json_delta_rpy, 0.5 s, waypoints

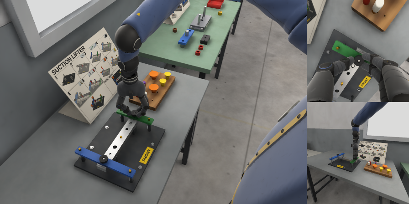R 673 -31 106, -2 -1 -100, -75 -66 2, 19, tips 0 -21 176, 15 21 178, -15 21 177. Base. Camera 180 466 856, 43 -56 -71, -79 -61 0

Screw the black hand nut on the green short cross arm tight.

{"arm": {"position": {"x": -0.1, "y": -2.3, "z": -0.4}, "rotation": {"roll": -0.5, "pitch": 0.0, "yaw": -55.1}, "grip": 0.03, "thumb": {"thumb_x": 0.0, "thumb_y": 24.5, "thumb_z": -10.9}, "index": {"index_x": 0.0, "index_y": -19.7, "index_z": -7.1}, "middle": {"middle_x": 0.0, "middle_y": -18.0, "middle_z": -6.9}}, "base": {"forward": 0.6, "left": 0.1, "turn_left": 0.0}}
